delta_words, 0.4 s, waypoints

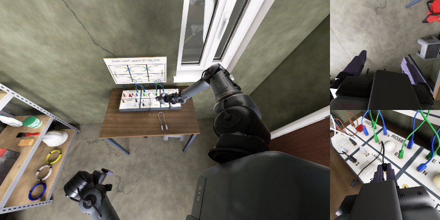R -69 784 630, -65 59 48, 60 0 80, 12. L -332 719 -8, 0 100 0, 36 0 93, 94. Base. Head -69 57. Camera 1670, 0 84 54, 100 0 0

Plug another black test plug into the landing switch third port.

R right 1 down 14 away 1 tipaway 1 close 12 L right 0 B500500500 E500500
